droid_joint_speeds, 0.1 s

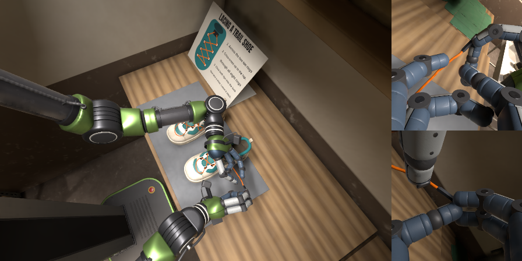R joints -17 -23 112 -13 -36 40, 528 -163 223, 99 -14 3, -7 -33 94, 0, tips 0 -3 128, 12 5 131, -12 4 130. L joints -12 18 66 88 -106 32, 522 -103 211, 9 -91 -40, -84 -29 47, 0, tips 0 11 146, 12 -17 146, -12 22 98. Torso joints 743. Base. Camera 361 -136 800, 19 37 -91, 89 -45 0

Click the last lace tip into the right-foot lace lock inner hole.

[0.00, 0.00, 0.00, 0.00, 0.00, 0.00, 1.00, 0.000, 0.000, 0.000, 0.000, 0.000, 0.000, 0.000, 0.000, 0.000, -0.10, -0.02, 0.14, -0.06, 0.10, 0.16, 1.00, 0.000, 0.000, 0.000, 0.000, 0.000, 0.000, 0.000, 0.000, 0.000, 0.000, 0.000, 0.000, 0.00]
